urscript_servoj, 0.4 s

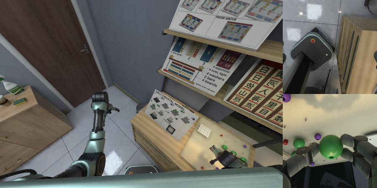R joints -44 46 98 2 -48 7, 226 -566 893, 23 -45 -86, 89 45 0, 29, tips 0 -23 145, 12 23 147, -12 23 146. L joints 13 -5 100 -5 -113 136, 475 213 1046, 0 0 -100, 73 -68 0, 126, tips 0 75 145, 12 -74 147, -12 -74 147. Torso joints 940. Base. Camera 130 -5 1699, 66 -3 -76, -4 -100 0
servoj([-0.7693, 0.8086, 1.7054, 0.0311, -0.8337, 0.1168]) # right
rq_move(197) # right
set_thumb([0.000, -0.023, 0.145]) # right
set_index([0.012, 0.023, 0.147]) # right
set_middle([-0.012, 0.023, 0.146]) # right
servoj([0.2294, -0.0790, 1.7405, -0.0810, -1.9707, 2.3766]) # left
rq_move(0) # left
set_thumb([0.000, 0.075, 0.145]) # left
set_index([0.012, -0.074, 0.147]) # left
set_middle([-0.012, -0.074, 0.147]) # left
set_torso([0.940])
set_base([0.000, 0.000, 0.0000])

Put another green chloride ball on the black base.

servoj([-0.5187, 0.7917, 1.6037, 0.2004, -0.8212, -0.2969]) # right
rq_move(227) # right
set_thumb([0.000, -0.018, 0.144]) # right
set_index([0.012, 0.019, 0.146]) # right
set_middle([-0.012, 0.019, 0.146]) # right
servoj([0.2280, -0.0786, 1.7427, -0.0803, -1.9714, 2.3766]) # left
set_base([0.000, 0.000, -0.0003])
